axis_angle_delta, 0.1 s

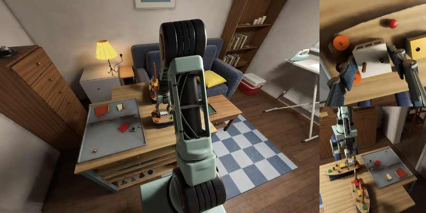R 512 -59 936, 1 0 -100, -1 -100 0, 64. Base. Head -16 45. Camera -2 113 1533, 68 -19 -71, -27 -96 0

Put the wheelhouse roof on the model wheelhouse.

position: 0.0 0.0 0.5; gripper: 7.0
base: 0.0 0.0 0.0
